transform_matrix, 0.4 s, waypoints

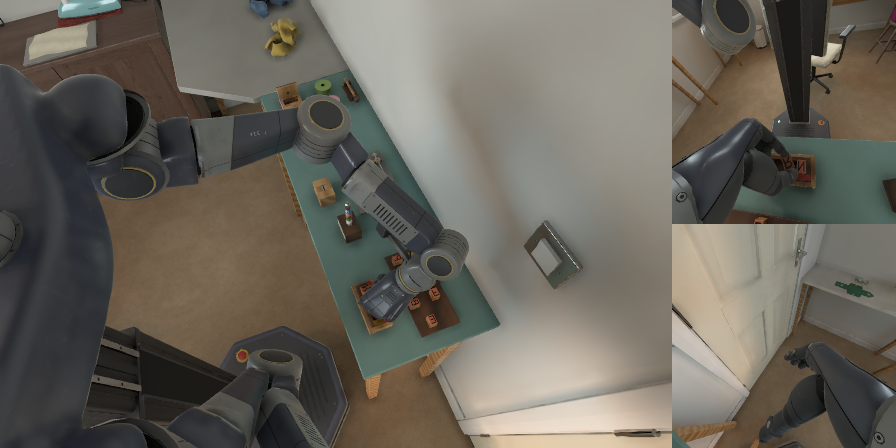R 345 -329 239, 41 27 -87, 19 -96 -20, 96, tips 15 -12 123, 21 106 124, 4 106 125, -13 107 122, -28 104 102. L 386 30 80, -3 42 -91, 88 44 18, 8, tips 17 -30 124, 15 -62 126, 7 -45 63, -10 -43 56, -22 -41 51. Base. Camera 281 -225 855, 10 49 -86, 94 -32 -8
right matrix: 0.893 0.192 0.408 0.345 0.085 -0.960 0.265 -0.329 0.442 -0.202 -0.874 0.239; gripper: 0.096; thumb: 0.015 -0.012 0.123; index: 0.021 0.106 0.124; middle: 0.004 0.106 0.125; ring: -0.013 0.107 0.122; little: -0.028 0.104 0.102
left matrix: -0.472 0.881 -0.028 0.386 0.795 0.439 0.419 0.030 0.381 0.176 -0.907 0.080; gripper: 0.008; thumb: 0.017 -0.030 0.124; index: 0.015 -0.062 0.126; middle: 0.007 -0.045 0.063; ring: -0.010 -0.043 0.056; little: -0.022 -0.041 0.051
base: 0.000 0.000 0.000

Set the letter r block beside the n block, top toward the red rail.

right matrix: 0.893 0.192 0.407 0.345 0.086 -0.961 0.264 -0.329 0.442 -0.201 -0.874 0.239
left matrix: -0.115 0.979 0.171 0.379 0.918 0.039 0.395 0.028 0.380 0.202 -0.903 0.072; gripper: 0.000; thumb: 0.019 -0.047 0.119; index: 0.018 -0.045 0.120; little: -0.021 -0.040 0.051
